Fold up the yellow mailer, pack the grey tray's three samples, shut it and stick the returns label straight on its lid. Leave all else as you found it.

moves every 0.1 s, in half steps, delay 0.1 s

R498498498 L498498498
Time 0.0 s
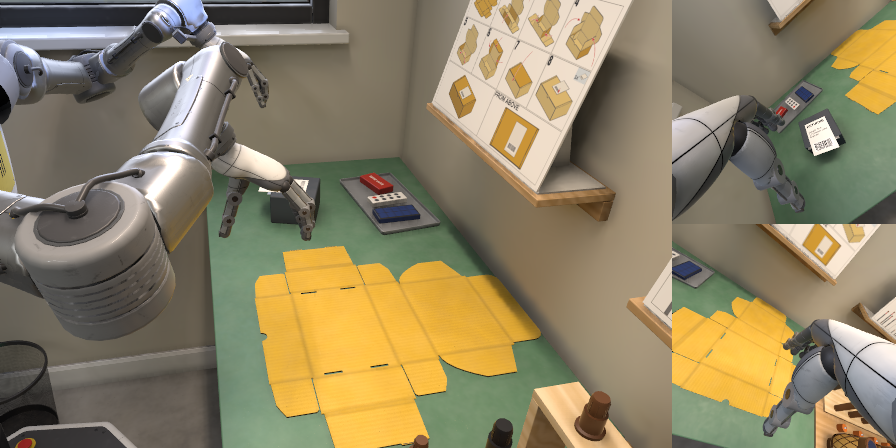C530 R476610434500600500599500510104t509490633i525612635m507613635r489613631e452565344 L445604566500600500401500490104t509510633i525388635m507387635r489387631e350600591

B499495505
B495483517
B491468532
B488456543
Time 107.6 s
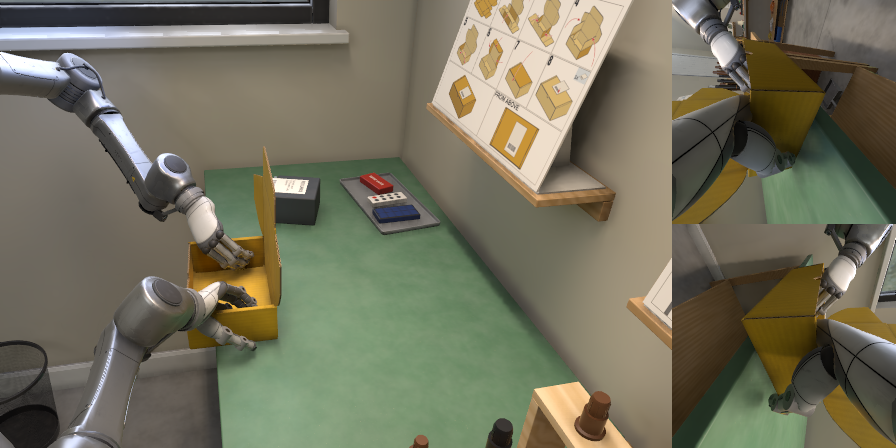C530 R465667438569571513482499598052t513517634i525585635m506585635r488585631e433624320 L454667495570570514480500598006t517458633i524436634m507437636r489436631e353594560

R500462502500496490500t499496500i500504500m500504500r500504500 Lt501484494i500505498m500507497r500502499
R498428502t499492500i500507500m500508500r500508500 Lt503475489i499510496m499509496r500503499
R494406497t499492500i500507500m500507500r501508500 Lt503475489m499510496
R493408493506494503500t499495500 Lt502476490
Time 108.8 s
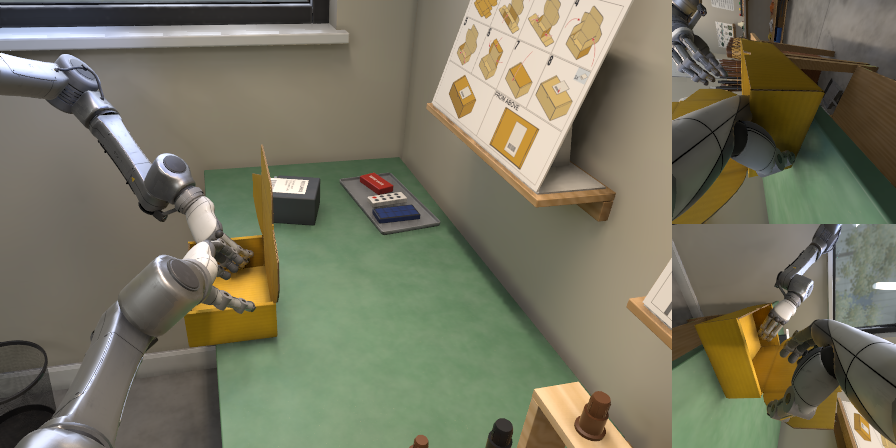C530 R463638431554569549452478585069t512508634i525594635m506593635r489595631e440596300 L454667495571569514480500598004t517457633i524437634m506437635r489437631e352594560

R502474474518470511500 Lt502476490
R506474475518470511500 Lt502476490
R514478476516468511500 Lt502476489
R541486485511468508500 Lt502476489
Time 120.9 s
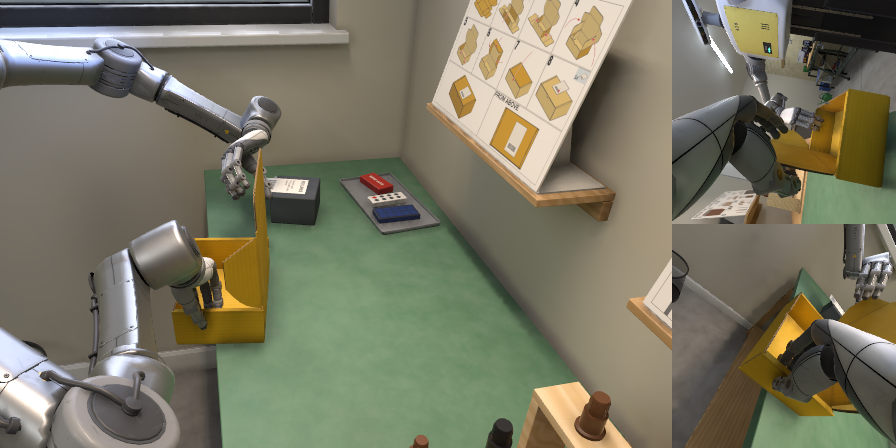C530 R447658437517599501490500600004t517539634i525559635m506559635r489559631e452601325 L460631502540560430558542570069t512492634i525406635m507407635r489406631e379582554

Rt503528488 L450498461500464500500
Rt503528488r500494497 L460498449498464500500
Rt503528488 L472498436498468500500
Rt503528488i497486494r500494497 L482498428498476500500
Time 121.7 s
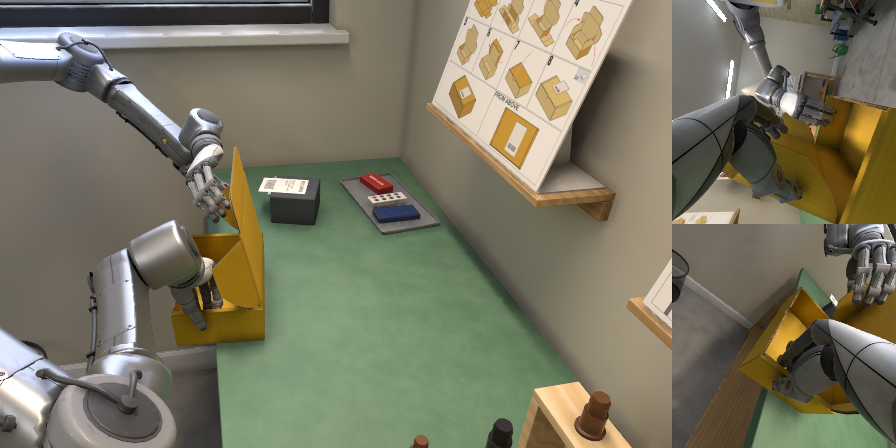C530 R447658437517599501490501600004t516538634i525559635m506559635r489558630e452601325 L452631481562560449530542585074t511497634i525406635m507407635r489406631e357583562

Rt503529488i497485494r500498499 L491500494t501491500
Rt503529488 L473498514t501492500
Rt503529488i498484493 L454498519t501495500
Rt503528488 L439498512
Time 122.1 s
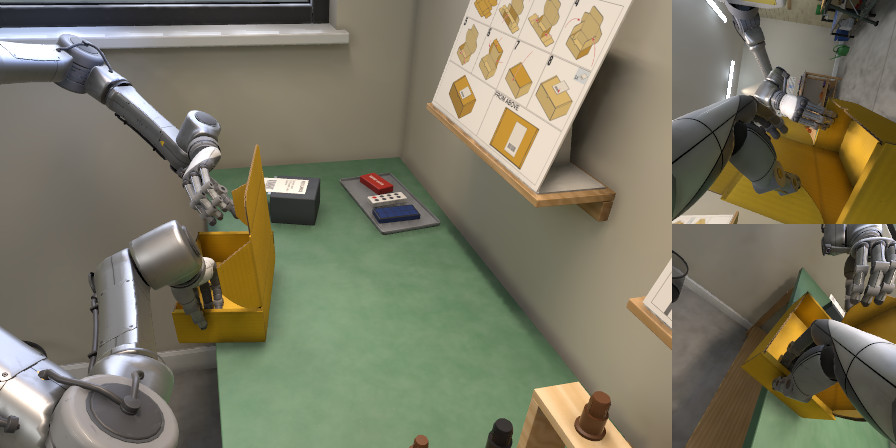C530 R447658437517599501491500600004t517539634i524560636m506559635r489557630e452601325 L451631480562560448530542585066t512489634i525406635m507407635r489406631e356583562

Rt502528488 L448500505t500501500
Rt502528488 L474498500t499504500
Rt502528488 L494498497t499505500
Rt502528488
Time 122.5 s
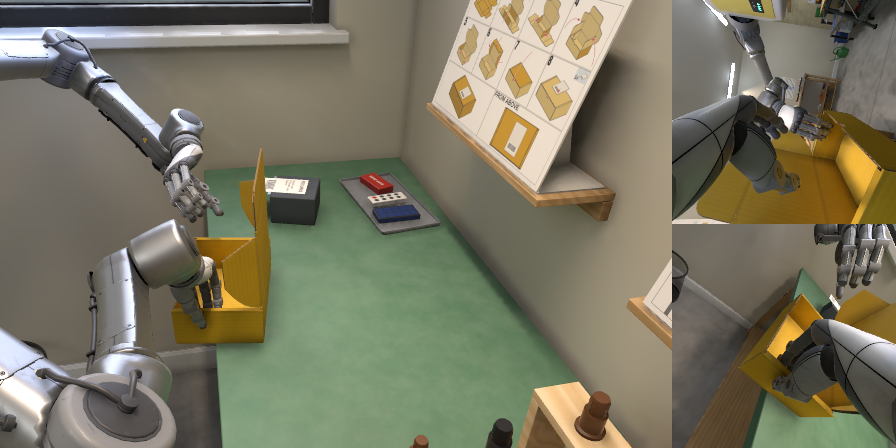C530 R447658437517599501491500600004t517539634i526559636m507559635r489558630e452601325 L441631482562559448531542585066t512489634i525406635m507407635r489406631e348581564

Rt502528488
Rt502528488
Rt502528488 L496498499
Rt502528488 L494498499
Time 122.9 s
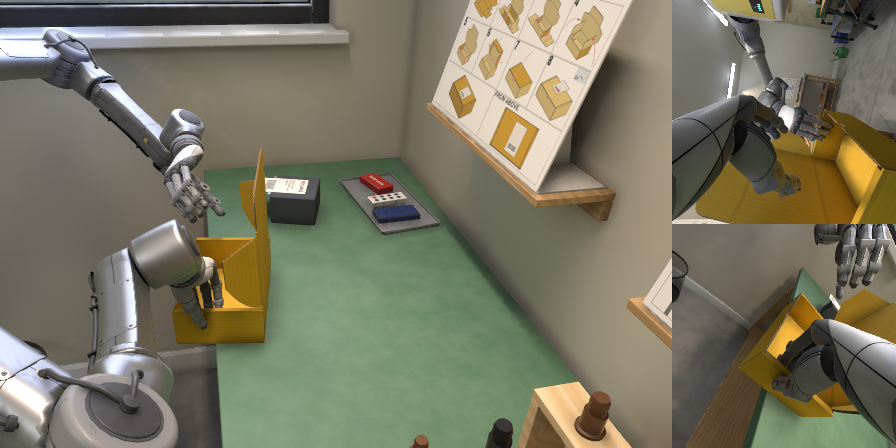C530 R447658437517599501491500600004t517539634i526559636m507559635r489558631e452601325 L442631482562559448531543585068t512491634i525406635m507407635r489406631e348582564

Rt502528488 L496498499
Rt502528488
Rt503528488
Rt502528488
R505498497t503528488 L490496498
R532498489500498498500t503528488r500497499 L455494502
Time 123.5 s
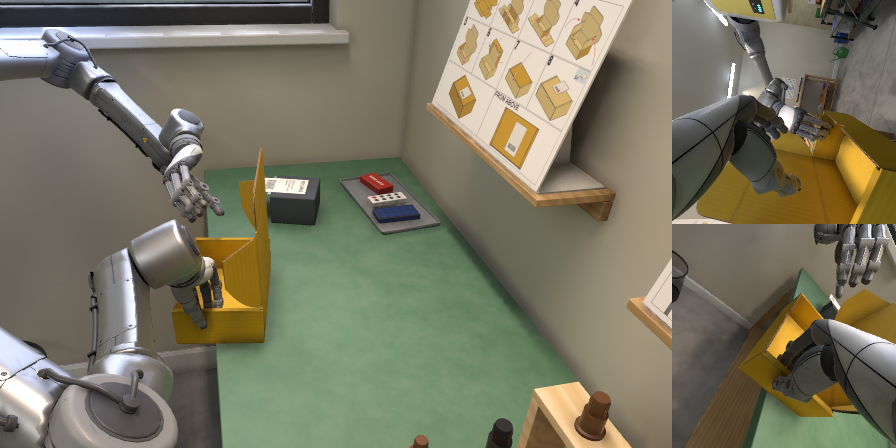C530 R447658437517599501491500600004t517539634i526559636m507559635r489558631e452601325 L441631482562559448531543585068t512491634i525406635m507407635r489406631e347581564

R562498480500496498500t503528488 L419492509e435470511
R577498475500494500500t503528488 L419492521499492504500e427462510
R582498473502494500500t503528488 L442494531498484510500e438462506
R581498475502496500500t503528488 L469496541497476516500
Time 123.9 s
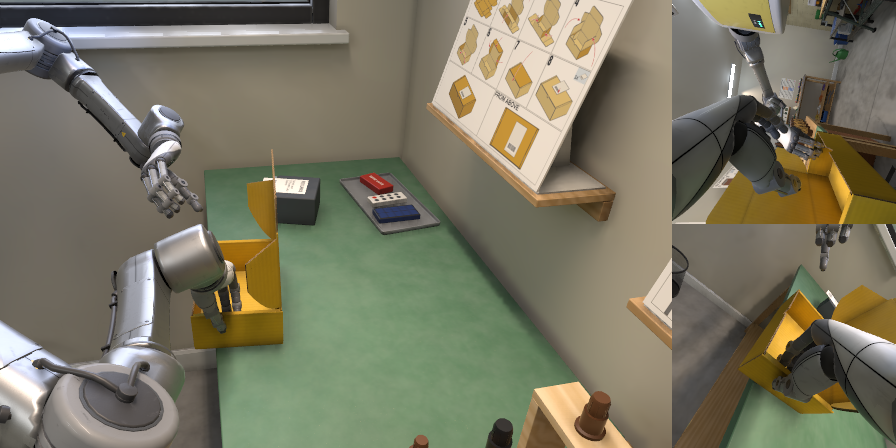C530 R457658434517598502488501599004t517539634i526559635m507560635r489560631e454594322 L429630485562560450528543586068t512491634i525406635m507407635r489406631e336576566

R581498475500496500500t503528488r500495498 L484498548499472520500
R581498475500496500500t503528488 L489498551499470520500
R579498475500496500500t503528488 L489496551497470520500
R579498475500496500500t503528488 L487496551497470520500
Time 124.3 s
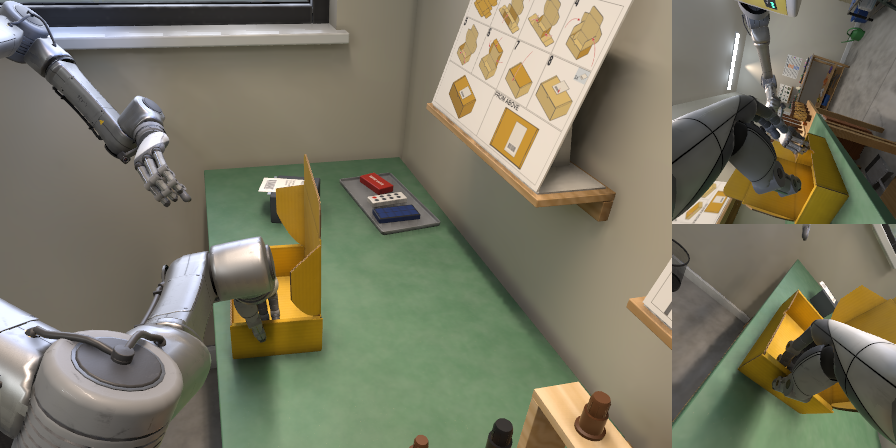C530 R475658429517599503484500599004t517539634i526559635m507560635r489560631e457583321 L424630495562568461506546588068t512491634i525406635m507407635r489406631e325568566

R579498475500496498500t503528488 L488498549499468520500
R579498475498496498500t503528488 L492498549499468520500
R579498475498494500500t503528488 L491496551499470520500
R581498475500494500500t503528488 L491496553499470518500
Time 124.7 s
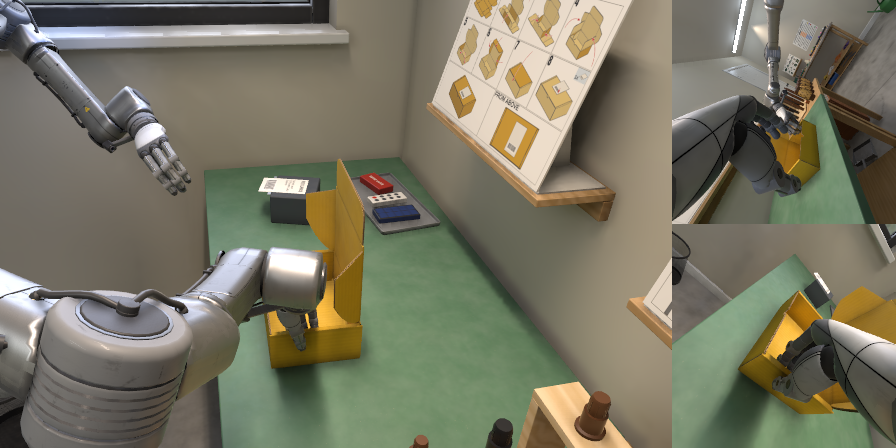C530 R492658424517598503481500598004t517539634i526559635m507560635r489559631e460575323 L422630507559576473479547586068t512491634i525406635m507407635r489406631e318560565

R581498475500496500500t503528488 L491496551499468518500
R579498475500496500500t503528488 L490496549499468520500
R579498475498496500500t503528488 L490496549499468520500
R579498475498496498500t503528488 L491498551499470520500
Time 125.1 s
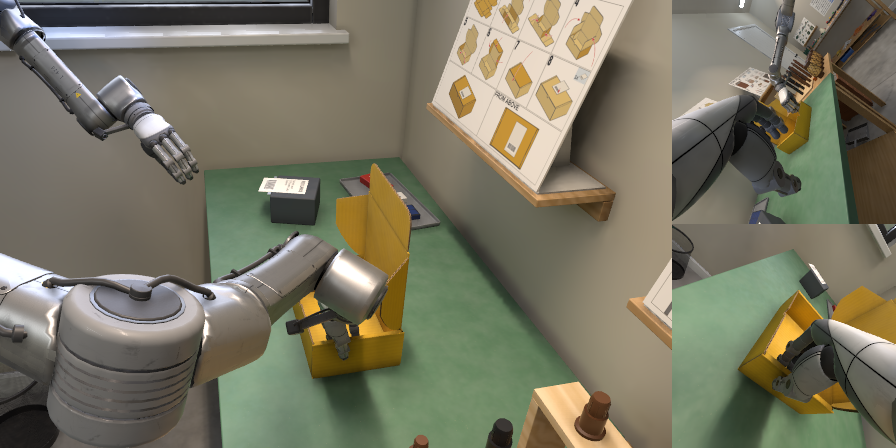C530 R509658420516599504477500597004t517539634i526559635m507560635r489559631e461575328 L420630519552584484453543577068t512491634i525406635m507407635r489406631e313551564

R573498478500496498500t503528488i496484493 L491498553499470520500
R545498485t503528488 L493496552499468518500
Rt503528488 L491496551499468520500
R501496496498500500500t503528488 L489496551499470520500
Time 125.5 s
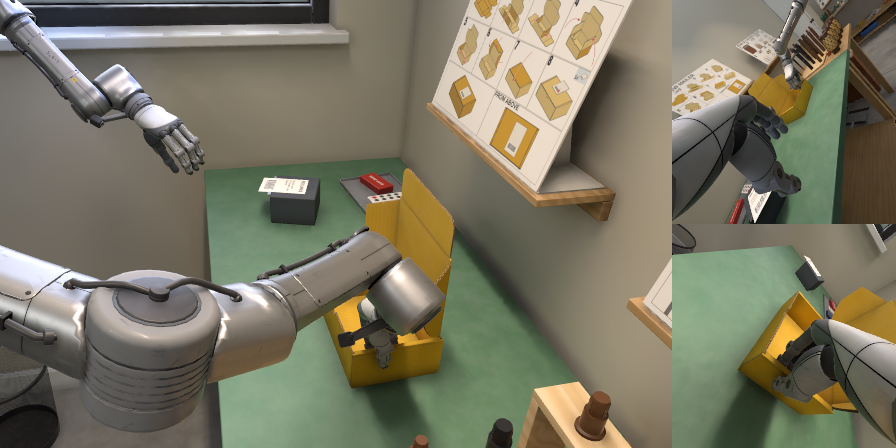C530 R523658416516599505474499597004t517539634i526559635m507560635r489559631e463580335 L419630529543590492434537565068t512491634i525406635m507407635r489406631e310544562

Rt503528488 L489496551499470520500
Rt503528488 L489498551499468520500e485498495
Rt503528488 L491498551499468520500e486508498
Rt503528488 L489498553499468520500e492504499
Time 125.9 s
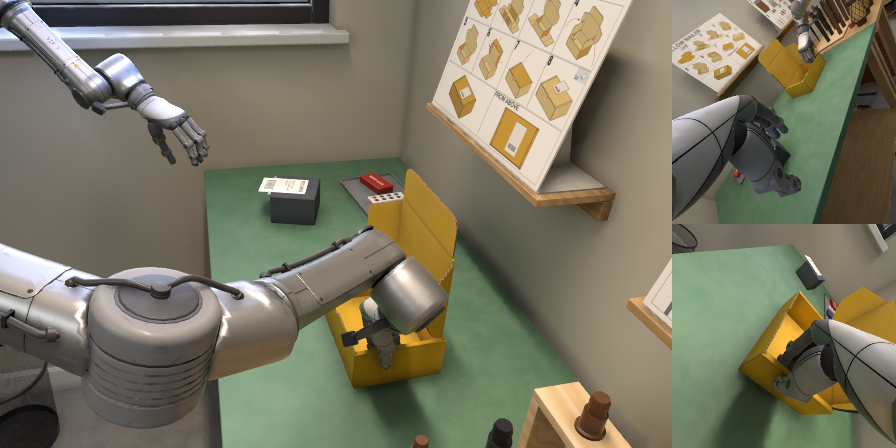C530 R524658415516599504473500596004t517539634i526559635m507560635r489559631e463579335 L417630541530595498417527548068t512491634i525406635m507407635r489406631e309539561

R496498497t503528488 L491494553501468520500
Rt503528488 L491494553501468520500
Rt503528488 L491496553499468520500
Rt503528488 L491496553499470520500
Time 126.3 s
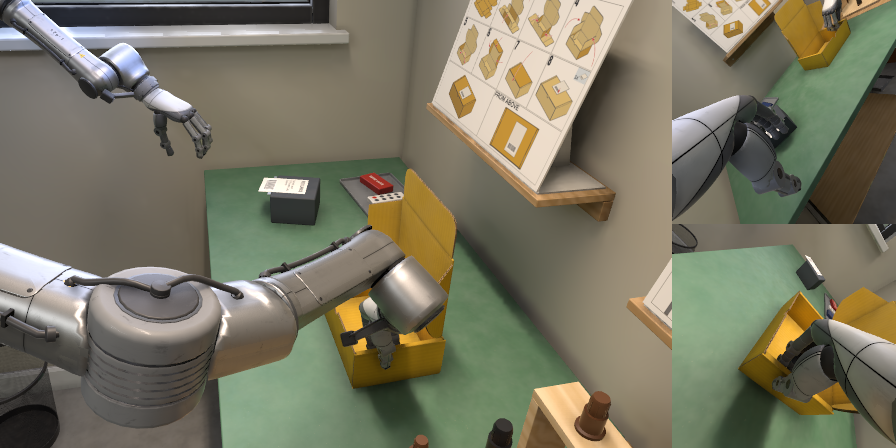C530 R524658415516599504474500596004t517539634i526559635m507560635r489559631e463579335 L415630553515599502405514527068t512491634i525406635m507407635r489406631e309538560

Rt503528488 L492496549499472518500
Rt503528488 L493496529500482512500
Rt503528488
Rt503528488m499494498
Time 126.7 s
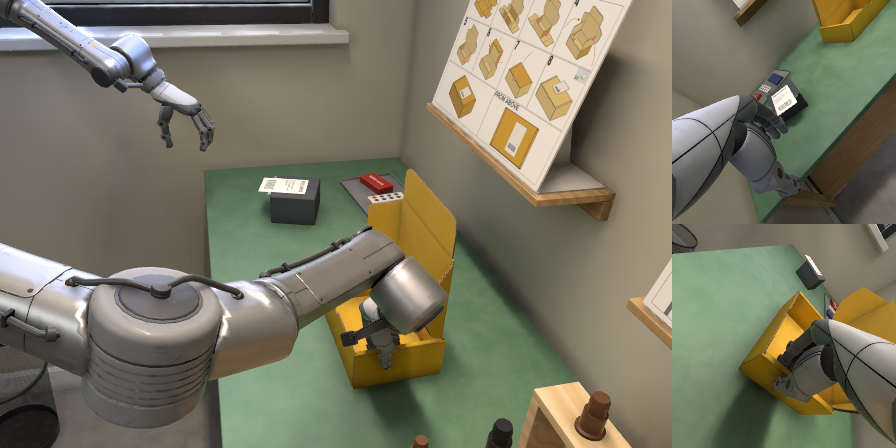C530 R524658415516599504474500596004t517539634i526559635m507560635r489559631e463579335 L413630564501600501400501505068t512491634i525406635m507407635r489406631e309540561

R498498498t503528488
Rt503528488 L496498497
Rt503528488m500494497
Rt501515495i498492497m500497499r500498499
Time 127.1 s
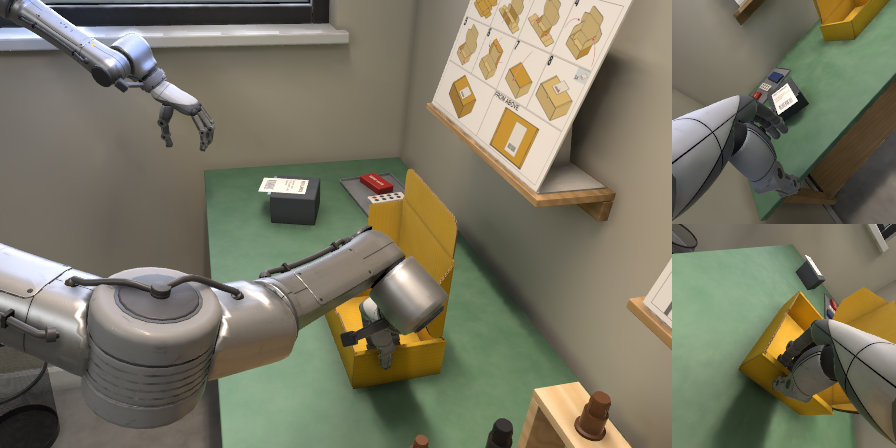C530 R524658415516599504474500596004t517539634i526559635m506560636r488559631e463579335 L413630564500600502400500505068t512491634i525406635m507407635r489406631e309540561

Rt500501500i500499500m500499500r500499500
Rt500499500i500501500m500501500r500501500
Rr500501500
Rt500500499i500501500m500501500r500502500
Ri500501500m500502500
